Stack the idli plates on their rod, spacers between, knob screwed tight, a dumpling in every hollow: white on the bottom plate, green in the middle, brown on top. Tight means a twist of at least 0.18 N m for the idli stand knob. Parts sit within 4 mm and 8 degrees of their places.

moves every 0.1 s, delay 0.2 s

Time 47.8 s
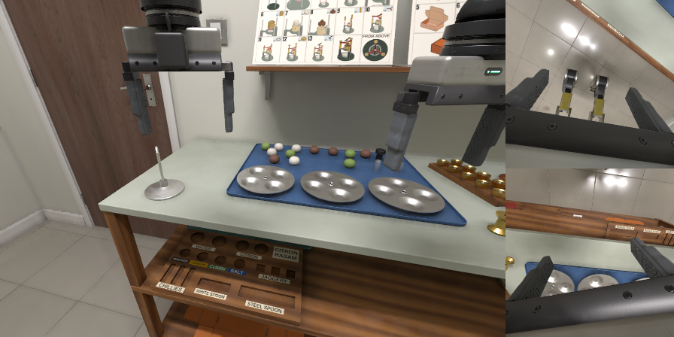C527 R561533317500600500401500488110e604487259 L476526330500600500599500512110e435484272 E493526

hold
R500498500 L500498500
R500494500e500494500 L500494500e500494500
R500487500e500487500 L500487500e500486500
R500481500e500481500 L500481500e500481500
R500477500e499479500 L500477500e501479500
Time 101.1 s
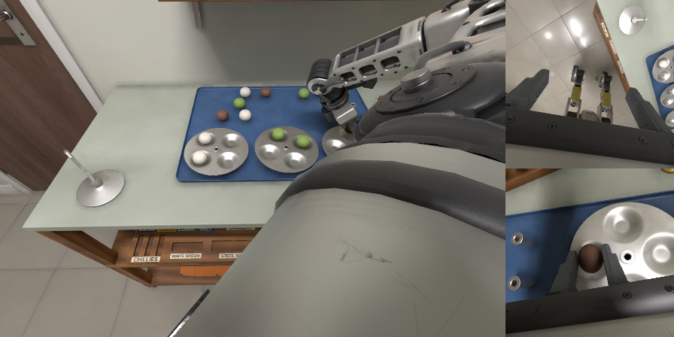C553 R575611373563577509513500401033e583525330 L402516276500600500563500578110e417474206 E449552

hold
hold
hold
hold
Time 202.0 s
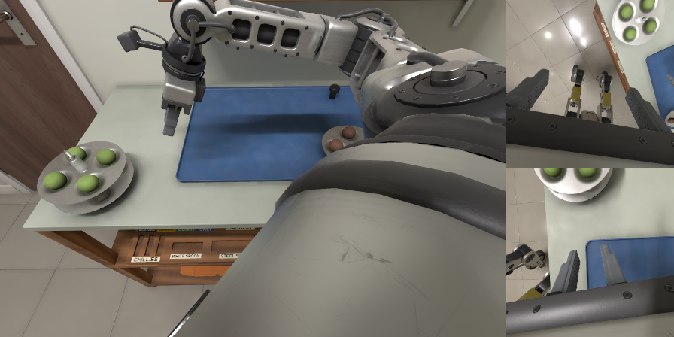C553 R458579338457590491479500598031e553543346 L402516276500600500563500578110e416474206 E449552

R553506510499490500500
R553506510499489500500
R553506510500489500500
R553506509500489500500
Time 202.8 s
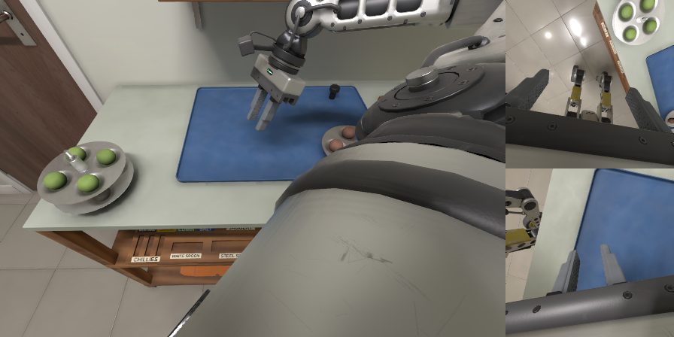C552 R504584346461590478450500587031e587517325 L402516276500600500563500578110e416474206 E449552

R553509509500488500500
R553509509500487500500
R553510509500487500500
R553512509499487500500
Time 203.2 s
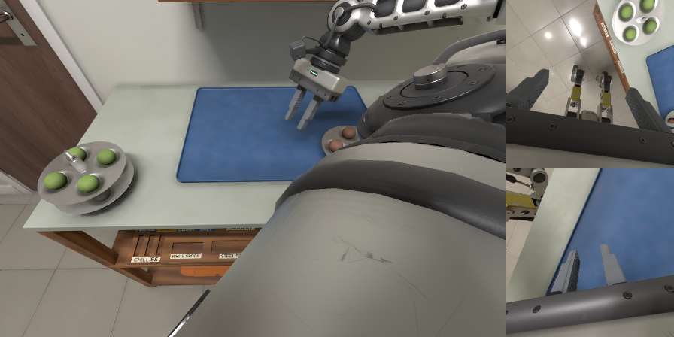C552 R527588350465589472437500578031e593513317 L402516276500600500563500578110e416474206 E449552

R553513509499487500500
R551515509500486500500
R550518509500484500500
R546523508500483499500
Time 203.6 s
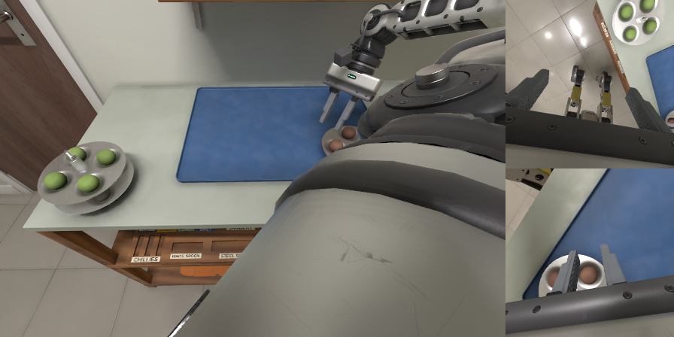C553 R550593354470589465424500565031e594512315 L402516276500600500563500578110e416474206 E449552

R538526507500483499500
R525525504500486500500
R512522502500490500500
R504513501
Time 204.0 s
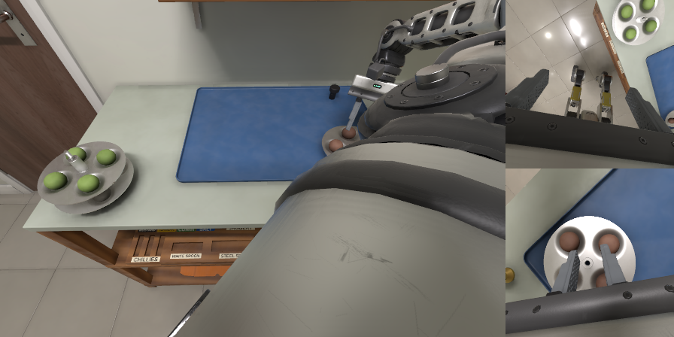C553 R570602358479589458411500545031e592516319 L402516276500600500563500578110e416474206 E449552

hold
hold
R500500499
R500502500
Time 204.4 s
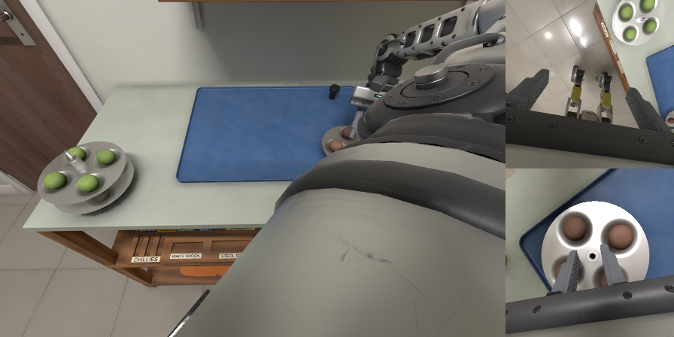C553 R573608358483588457407500537031e590519322 L402516276500600500563500578110e416474206 E449552

R500508500500499500500
R500514499
R500515499
R500512500
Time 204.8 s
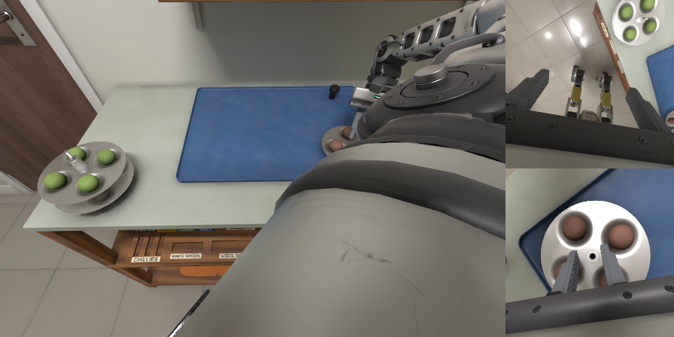C552 R573609358483589457407500536031e590520323 L402516276500600500563500578110e416474206 E449552

R499508501
R500505500
R500503500
R500502500
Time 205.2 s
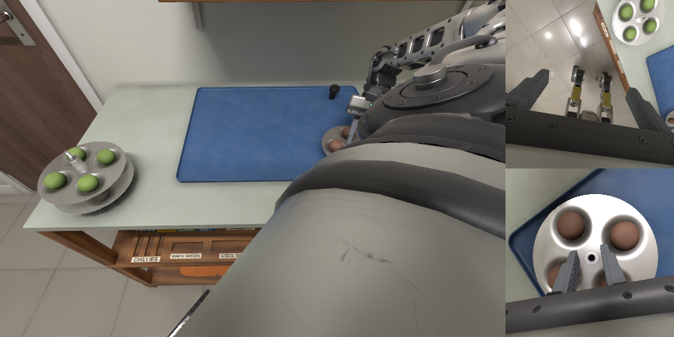C553 R573614358483589457407500536031e588522325 L402516276500600500563500578110e416474206 E449552

hold
hold
R500501500499500500469
hold
hold
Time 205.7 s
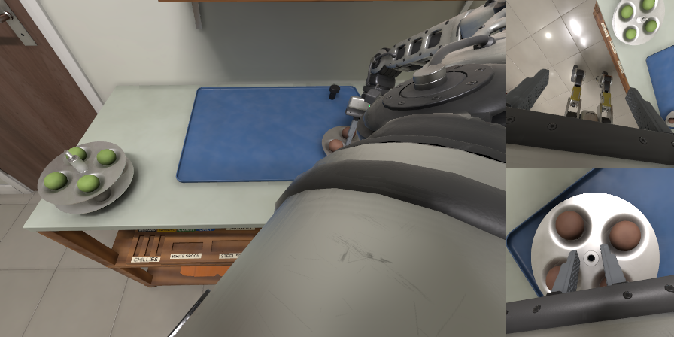C552 R573615358483589457407500536031e588522325 L402516276500600500563500578110e416474206 E449552

hold
hold
hold
R499490499
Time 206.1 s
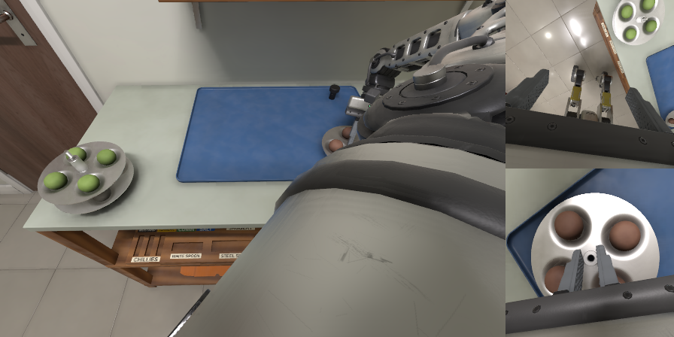C552 R573615358483588456407500536019e588522326 L402516276500600500563500578110e416474206 E449552

R497477499
R491463498e511487484
R483455497e512488482
R473455495500502500500e509487485
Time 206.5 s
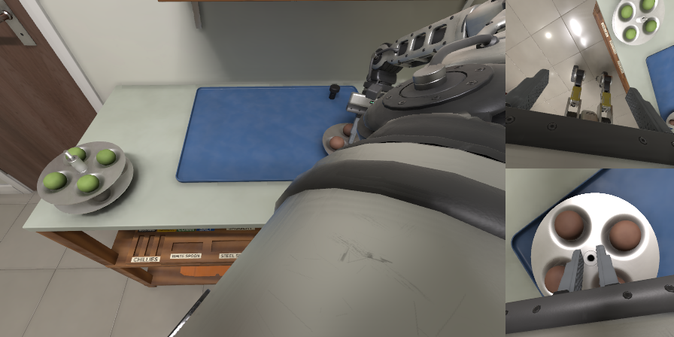C553 R573611358483588456407500536019e589520324 L402516276500600500563500578110e416474206 E449552

R465461494500504500500e505489490
R459468492500506500500e503493493
R455473491500506501500
R452477491499506501500
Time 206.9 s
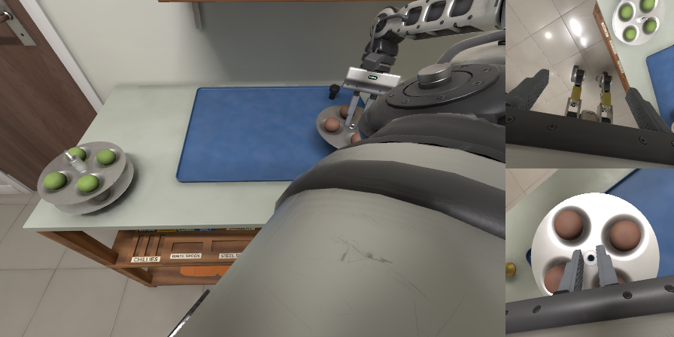C553 R562593356483589457408501538019e593515317 L402516276500600500563500578110e416474206 E449552

R450481491499507501500
R449484491500507500500
R448486490500507500500
R448488490500507501500
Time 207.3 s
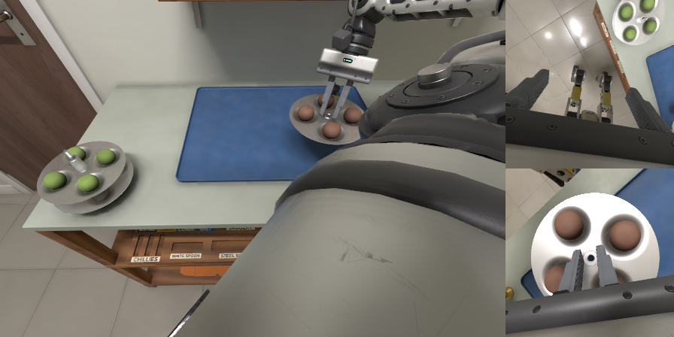C553 R542583352478588459412501547019e593514317 L402515276500600500563500578110e416474206 E449552

R448490490500507501500
R447491491500507501500
R447493491500507500500
R447493491500507500500
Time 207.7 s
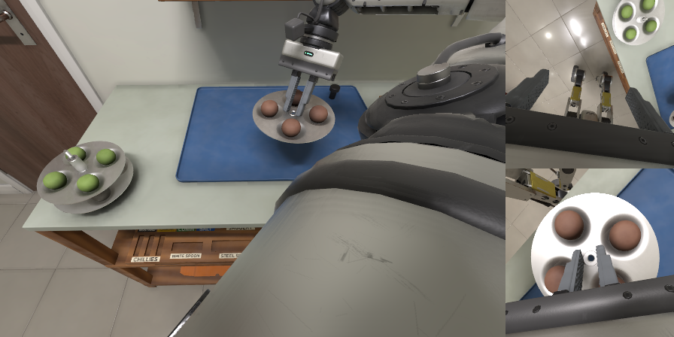C553 R519577347474589461417500556019e589518324 L402515276500600500563500578110e416474206 E449552

R448494490499508501500
R448494490499508501500
R447495490500507500500
R447496491500507500500e460522522
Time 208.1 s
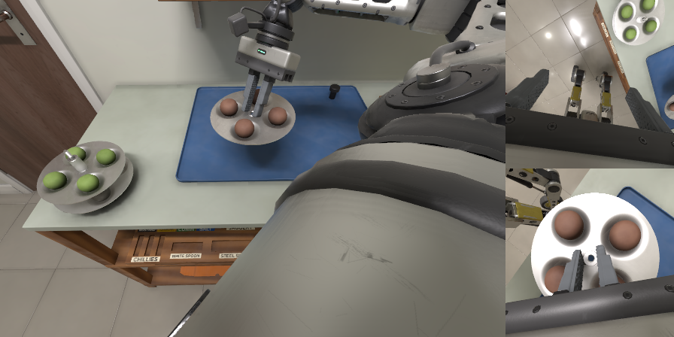C553 R496575343470588464423500564019e579527334 L402516276500600500563500578110e416474206 E449552

R447496491500508500500
R447496491500508501500
R448497490500507501500
R448498490500507500500
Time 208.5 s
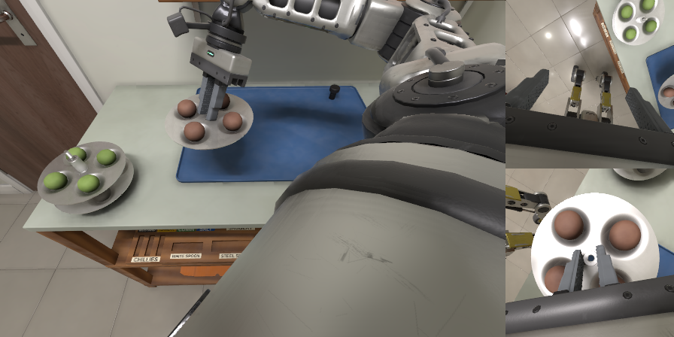C553 R473573339467588467431501572019e561537344 L402516276500600500563500578110e416474206 E449552

R448498490500508500500
R447498491500508501500
R447499491501508501500
R448500491500508500500
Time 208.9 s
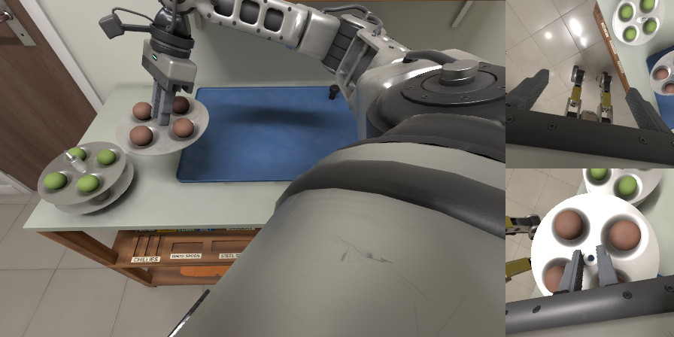C553 R450573335464588471439501579019e540543348 L402516276500600500563500578110e416474206 E449552

R448500491500508500500
R448501491500509501500
R448503491501510501500
R450505492501510500500
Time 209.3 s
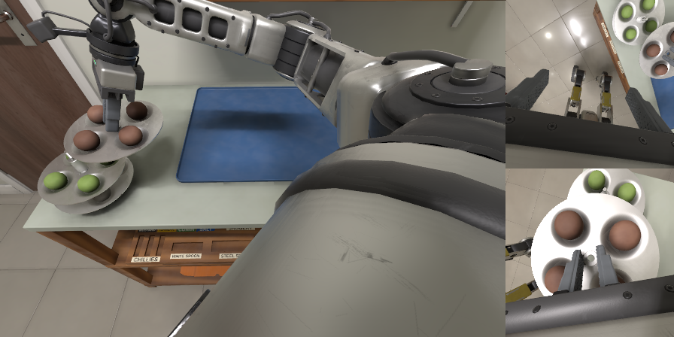C553 R427573331460589475449501586019e518545347 L402516276500600500563500578110e416474206 E449552

R454507493500510500500
R465510495500509501500
R478513498500507501500
R491513501500504501500
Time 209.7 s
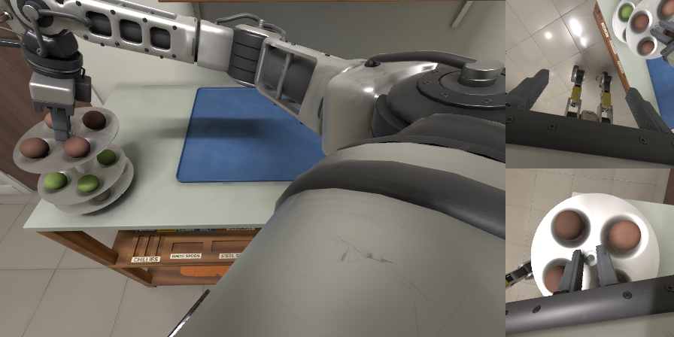C553 R406575326458589482462501592019e499544340 L402516276500600500563500578110e416474206 E449552

R498510501
R501505501
hold
hold
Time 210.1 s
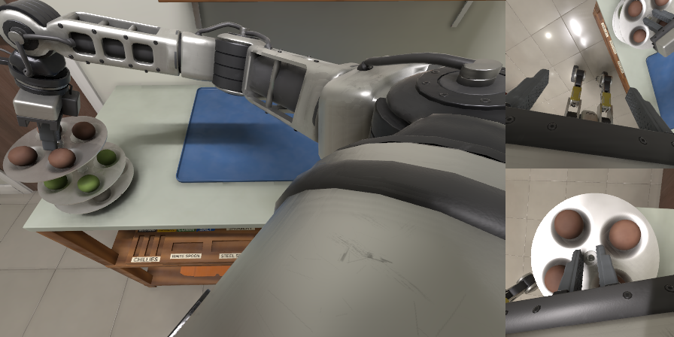C553 R400580326455588485468500595019e495546337 L402516276500600500563500578110e416474206 E449552

R500499500
R500500500
R500504499500502500500
R501508499
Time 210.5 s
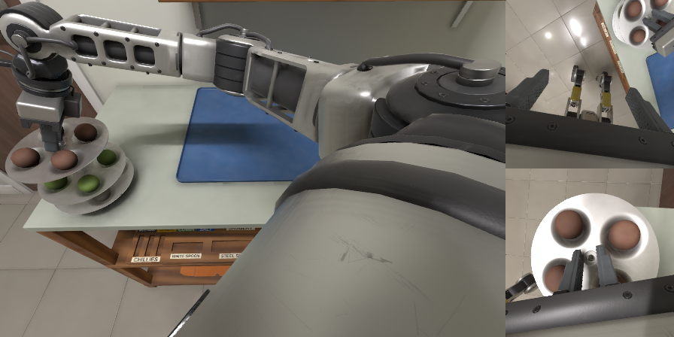C553 R400581326455588485468500595019e495546337 L402516276500600500563500578110e416474206 E449552

R501508500500502500500
R500506501
R500505500
R500505500
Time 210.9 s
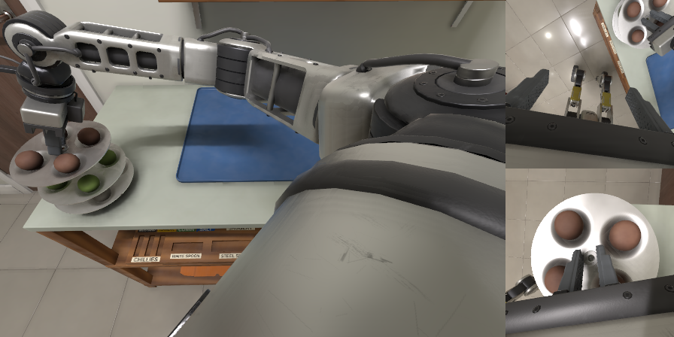C553 R400583326455588486471500596019e496547337 L402516276500600500563500578110e416474206 E449552

R500507500
R500509500
R500508500
R500505500
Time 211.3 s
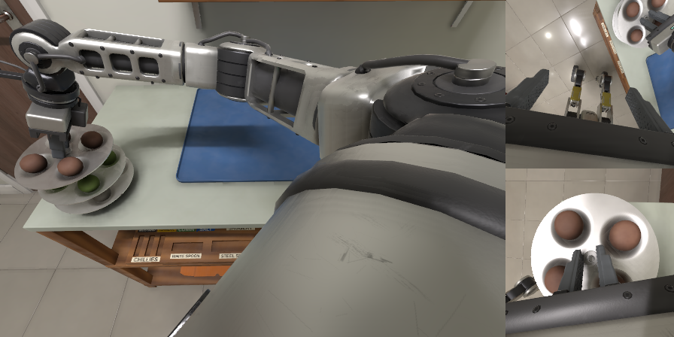C553 R400586326455588486471500596019e496548337 L402516276500600500563500578110e416474206 E449552

R500504500
R500505500
hold
R500502499500500500512
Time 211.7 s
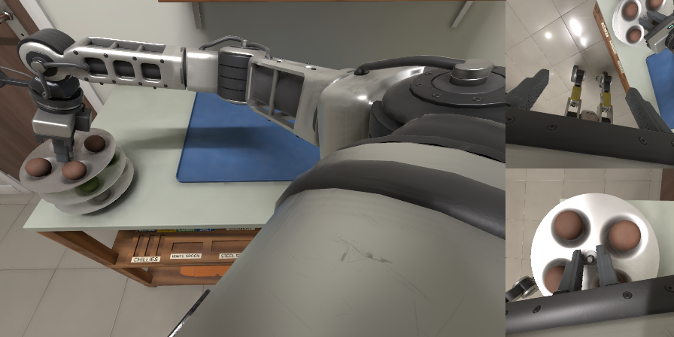C552 R400589326455588486471500596019e496550337 L402516276500600500563500578110e416474206 E449552

hold
hold
hold
hold
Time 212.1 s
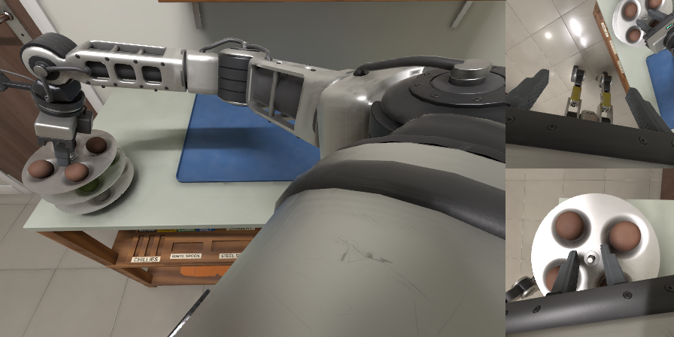C552 R400590326455588486471500596031e496550336 L402516276500600500563500578110e416474206 E449552

hold
hold
R503491501
R509481503
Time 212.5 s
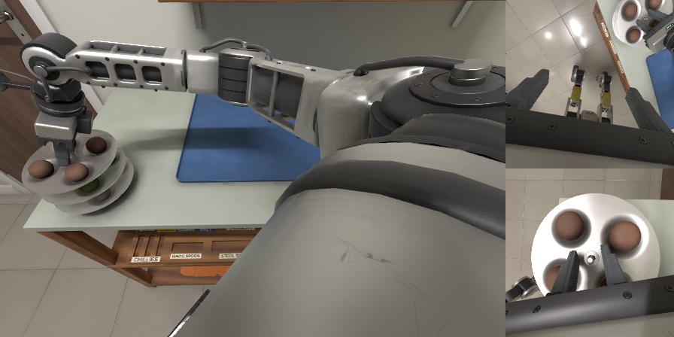C552 R400590326455588486471500596031e496550336 L402516276500600500563500578110e416474206 E449552

R523477508500505500500
R538482512500510501500
R547488517500515501500
R550493520499518501500
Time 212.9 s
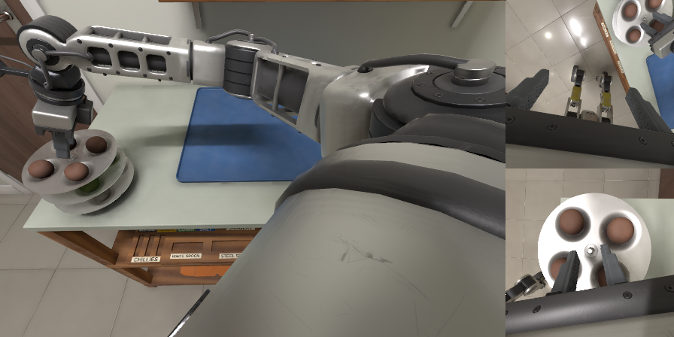C552 R405584327455588488474500596031e500548340 L402516276500600500563500578110e416474206 E449552

R551497521499519501500
R551499523500518501500e555493510
R551500524500518502500e555493505
R551501524500519502500e553494500
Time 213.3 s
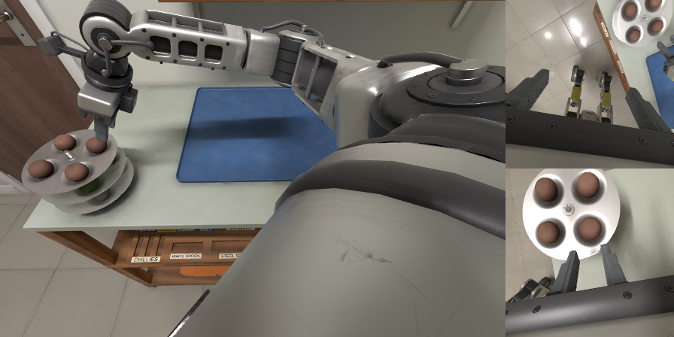C553 R425580335451587499498500600031e522547347 L402516276500600500563500578110e416474206 E449552

R551502525500518501500e552491496
R551503526500518501520e551486493
R550504526500518501500
R550504526500518501500
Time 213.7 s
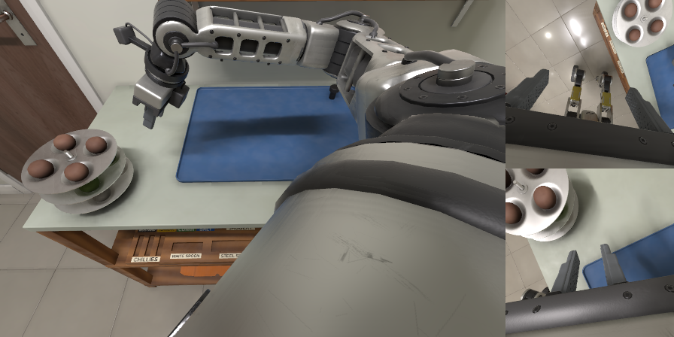C553 R447580346450586513525500597031e546544347 L402516276500600500563500578110e416474206 E449552

R550503528501518501500
R550504528501517501500
R549504528501517501500
R549504529501518501500
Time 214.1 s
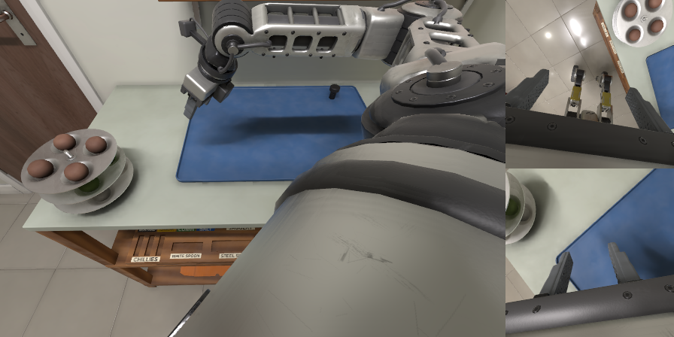C553 R469581358454585527551500586051e567536341 L402516276500600500563500578110e416474206 E449552

R549504530501518501500
R549505530501518501500
R549505530501517500500
R549506530501517500500
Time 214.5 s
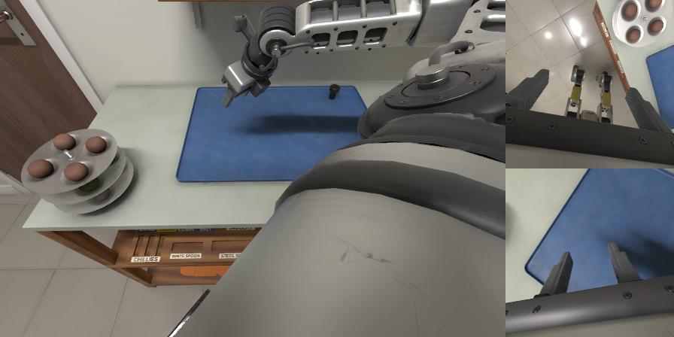C553 R491583370461583539571500570051e581525332 L402516276500600500563500578110e416474206 E449552

R549506531501518501500e512489485
R549506531502518501500e510493487
R548506532502518500500
R548507532502518500500
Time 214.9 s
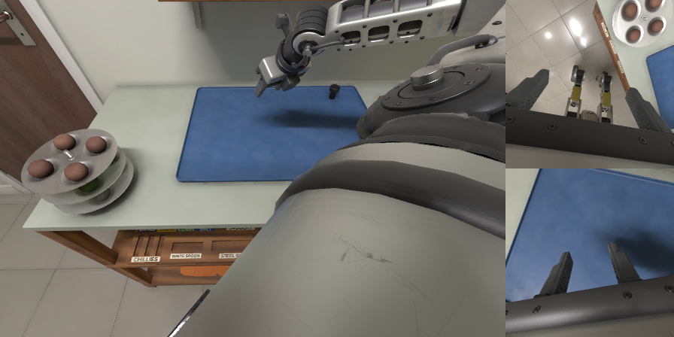C553 R512585383472582549587501549051e588518324 L402516276500600500563500578110e416474206 E449552

R547507532502519500500
R547507532502519500500
R547508532501519500500
R546510532501519500500
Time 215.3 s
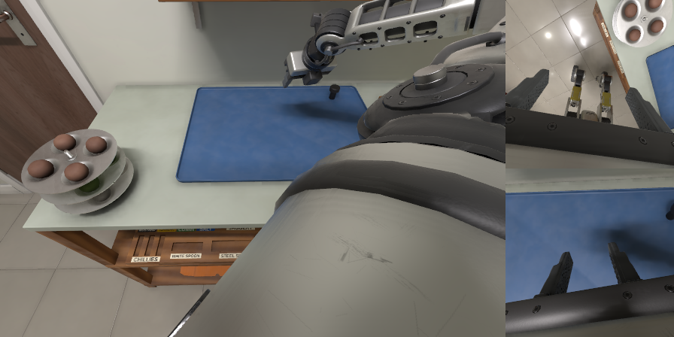C553 R533588397486581558597500523051e590516321 L402516276500600500563500578110e416474206 E449552

R545511531502519500500
R543511531502519500500
R540512529502519499500
R537515527502519499500
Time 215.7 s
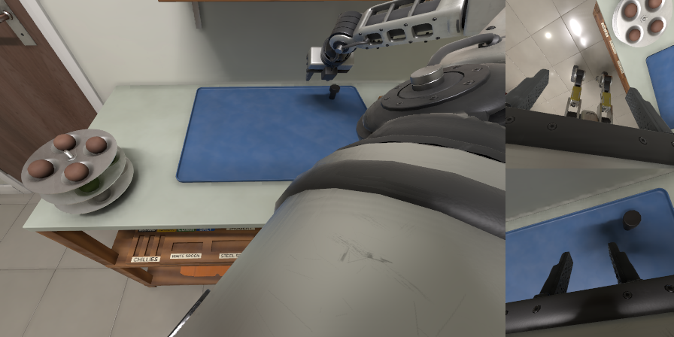C553 R553592411503579561600500495051e588518324 L402516276500600500563500578110e416474206 E449552

R532517524502518499500
R526518519502517499500
R516517512501514499500
R508515506501510499500
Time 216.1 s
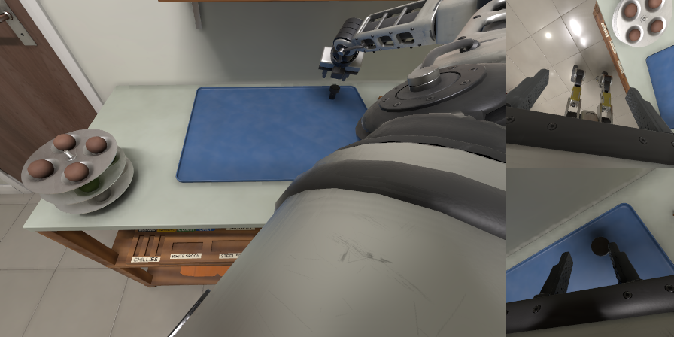C553 R569599423520578559595500467051e583525330 L402516276500600500563500578110e416474206 E449552

R503509502
R500503500500501500500
hold
hold
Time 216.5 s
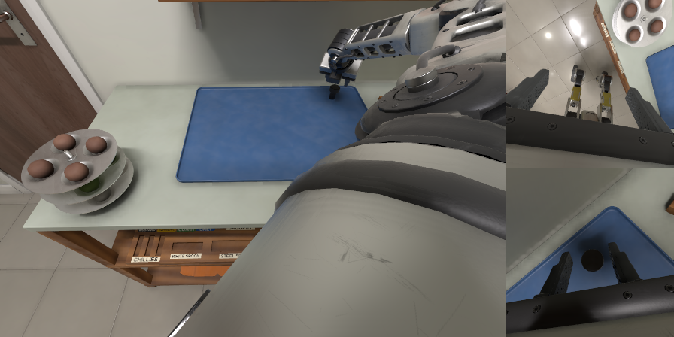C553 R574605427530577557588500453051e578530335 L402516276500600500563500578110e416474206 E449552

hold
R500500500
R500504500
R500511501
R499516501501500500500
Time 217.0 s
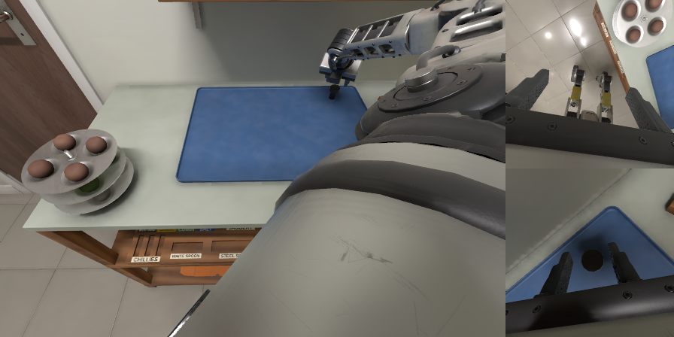C553 R574605427530577557588500453051e578530335 L402516276500600500563500578110e416474206 E449552

R499515500
R500510500
R500506500
R500503500
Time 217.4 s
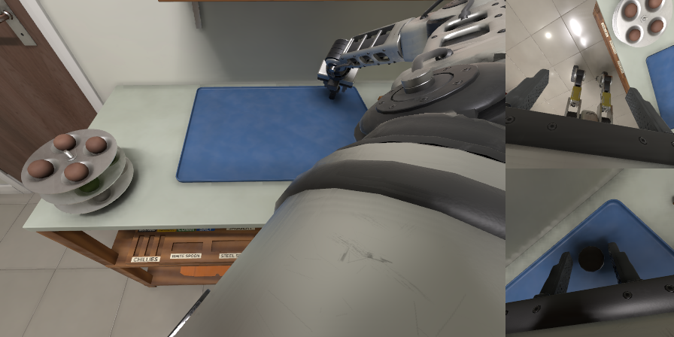C553 R574611427530576557588500453051e577532336 L402516276500600500563500578110e416474206 E449552

hold
hold
R500500500500500500460
R500500500500500500460
R500500500500500500460
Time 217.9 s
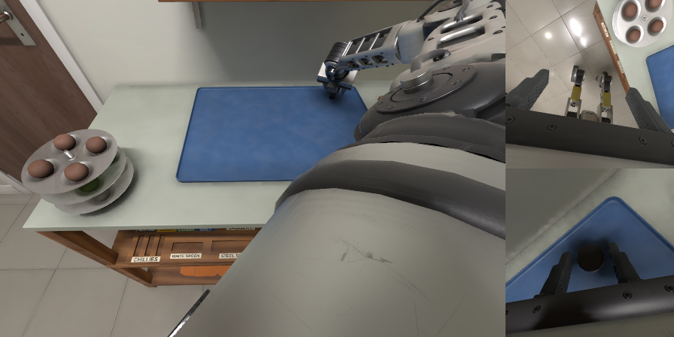C553 R574612427530576557588500453051e576533336 L402516276500600500563500578110e416474206 E449552

R500500500500500500490
R500500500500500500490
R500500500500500500490
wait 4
R495490499
R488480497499499499500
R474477492499495499500
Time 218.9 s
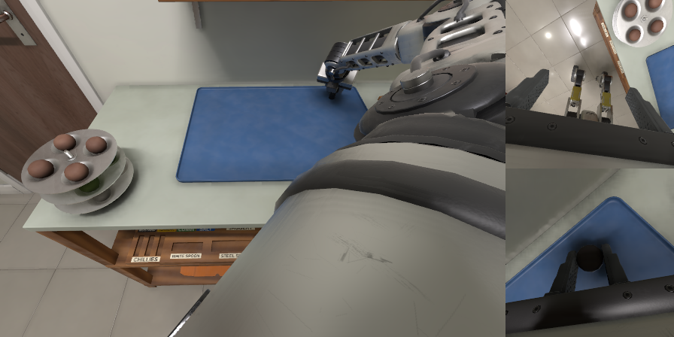C553 R574612427530576557588501453034e576533336 L402516276500600500563500578110e416474206 E449552

R460480487500489500500
R452484483500484500500
R449488481500482500500
R448491478500481500500
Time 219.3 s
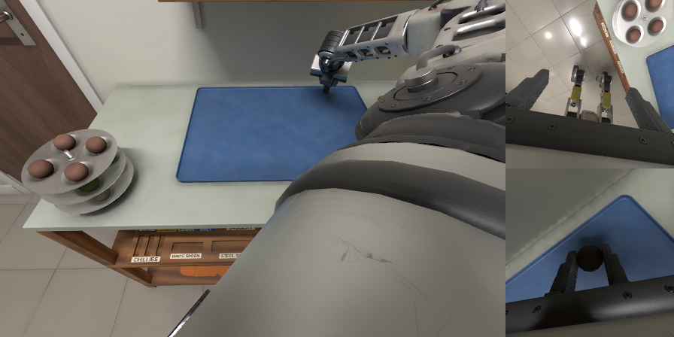C553 R563603424526576559592500461034e579529334 L402516276500600500563500578110e416474206 E449552

R449492476500481500500
R450492475500481501500
R450493474500481501500
R450493473499480500500
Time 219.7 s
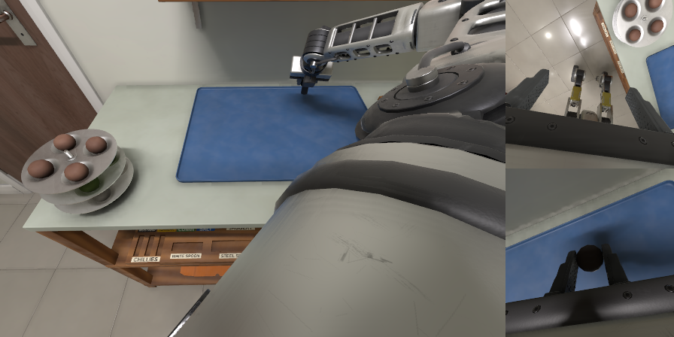C553 R541599414509576564599499488034e582526332 L402516276500600500563500578110e416474206 E449552

R450493472499480500500
R450492470500481500500
R450491470500481500500
R451491470500481500500
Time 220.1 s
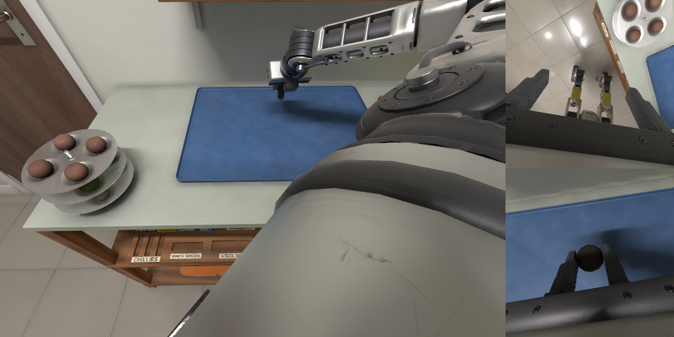C553 R519595402490577563599499517034e582526332 L402516276500600500563500578110e416474206 E449552

R451491469500481501500
R452491468500481500500
R453490468499481500500
R453490469499480500500
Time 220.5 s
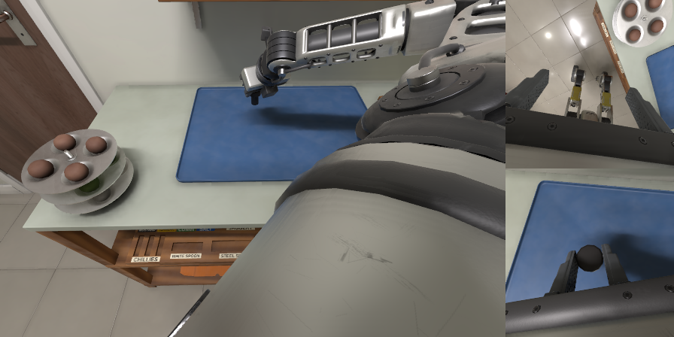C553 R498591389472576558590499544034e579528334 L402516276500600500563500578110e416474206 E449552

R453490469500480500500
R453489468500481501500e478510513
R454489468500481501500
R454488469500481500500
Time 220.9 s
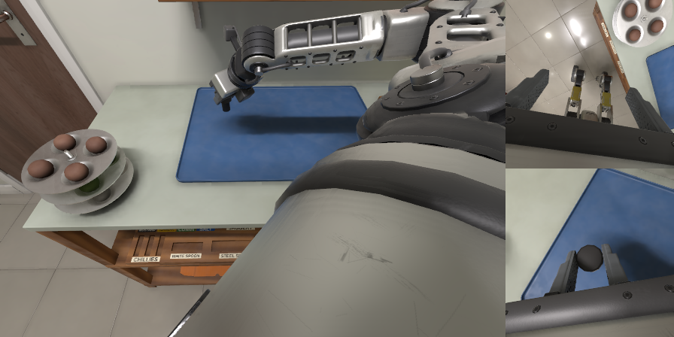C553 R477587375457577547573499568034e572534339 L402516276500600500563500578110e416474206 E449552

R455490468500481500500
R456488470500481500500
R457488470500481500500
R457488470500481500500
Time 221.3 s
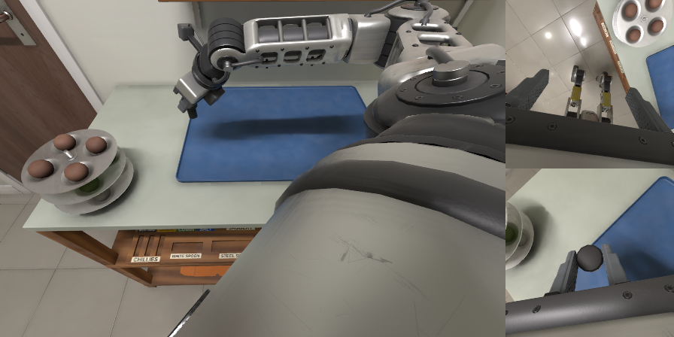C553 R458582361445577533551499586034e560539344 L402516276500600500563500578110e416474206 E449552

R457488471499481500500
R458488473499481501500e462502505
R459489474500481501500e462500503
R460489474500481500500
